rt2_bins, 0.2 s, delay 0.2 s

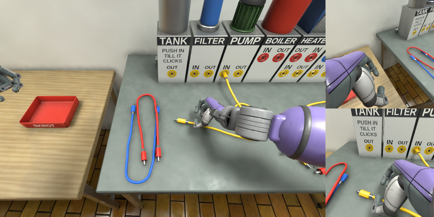R 460 -114 43, 10 52 -85, 98 -19 0, 16, tips 17 25 107, 17 68 107, 7 44 74, -10 40 66. L 423 406 191, -26 -42 -87, -96 18 20, 16, tips 17 -25 107, 17 -68 108, 7 -44 75, -10 -40 66. Base. Head 0 52. Camera 144 0 500, 62 0 -79, 0 -100 0

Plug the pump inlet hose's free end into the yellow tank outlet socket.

0 128 128 128 128 128 128 213 128 128 128 128 128 128 128 128 128 128 128 128 128 128 128 128 128 128 213 128 128 128 128 128 128 128 128 128 128 128 128 128 128 128 128 128
